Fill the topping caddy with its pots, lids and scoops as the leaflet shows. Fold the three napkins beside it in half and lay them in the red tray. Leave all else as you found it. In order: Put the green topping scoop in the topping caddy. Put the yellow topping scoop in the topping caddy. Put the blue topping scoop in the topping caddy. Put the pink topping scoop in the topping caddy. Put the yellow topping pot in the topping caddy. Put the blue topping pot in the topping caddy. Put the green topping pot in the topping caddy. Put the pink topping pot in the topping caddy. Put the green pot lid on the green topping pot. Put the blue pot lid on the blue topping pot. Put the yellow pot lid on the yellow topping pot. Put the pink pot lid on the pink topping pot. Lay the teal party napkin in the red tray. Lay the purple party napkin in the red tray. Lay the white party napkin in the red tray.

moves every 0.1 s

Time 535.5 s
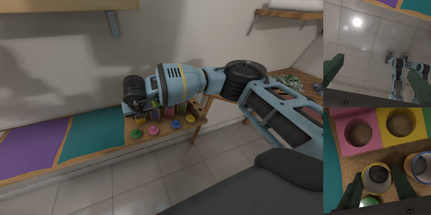C546 R473604332490594532595500532047e556545318 L397555248500600500594500534110e370509177 E480546

R500500500
hold
hold
R500495500
R500489501
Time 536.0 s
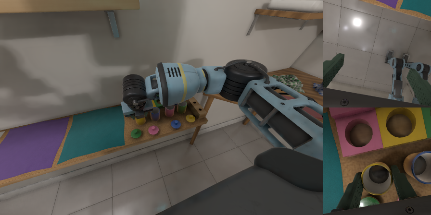C546 R473603332490594532595500532047e556545318 L397555248500600500594500534110e370509177 E480546

R500483501
R499480502
R497479510
R495483519
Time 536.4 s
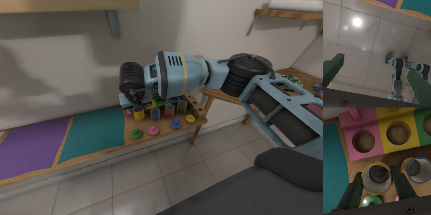C546 R472595336490594532595500532047e555541318 L397555248500600500594500534110e370509177 E480546

R493491526500500501500
R492496530501500501500
R494498532
R498498530
